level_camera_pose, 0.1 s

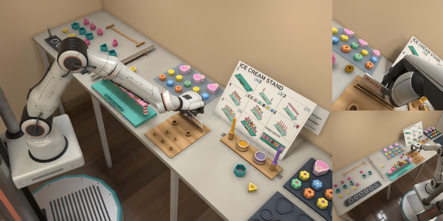R 120 1124 1115, 20 97 17, 72 -26 64, 1, tips 21 53 176, 34 76 178, 10 74 178, -14 58 83, -30 58 75. Base. Camera 1204, 0 70 71, 100 0 0
R530781529520597517572474564001t500500500i500500500m500500500r500500500l500500500 B500500500

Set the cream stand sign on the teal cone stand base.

R530771529520597517572474564000t501507498i499498499m500496498r499502499l501500499
